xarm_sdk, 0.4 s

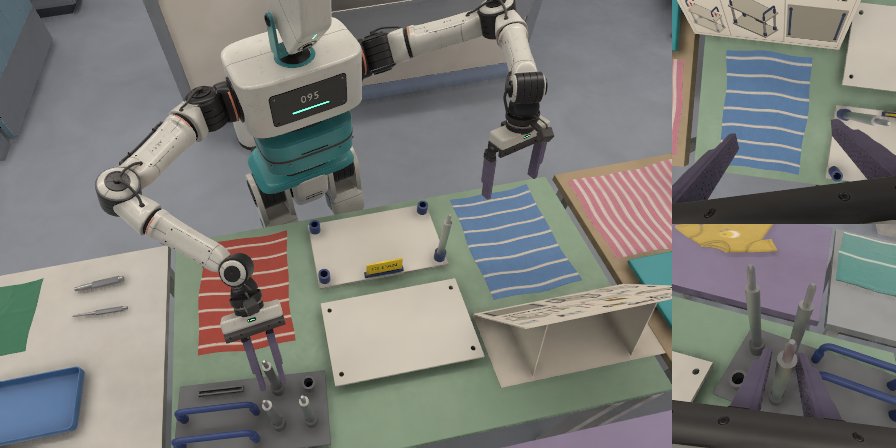R 664 -333 133, 73 -7 -68, -10 -99 0, 34. L 506 372 258, 17 1 -99, 2 -100 0, 128. Base. Camera 1022 -284 1142, -55 20 -81, 41 91 -5
right.set_servo_cartesian([664.1, -332.6, 132.8, -179.8, -47.1, -6.1])
right.set_gripper_position(227)
left.set_servo_cartesian([505.8, 372.2, 257.5, -179.8, -9.9, 1.3])
left.set_gripper_position(850)
base.move(0.0, 0.0, 0.0)

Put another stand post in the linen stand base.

right.set_servo_cartesian([663.9, -332.5, 132.6, -179.9, -47.2, -6.0])
right.set_gripper_position(2)
left.set_servo_cartesian([505.7, 372.2, 257.2, -179.8, -9.9, 1.3])
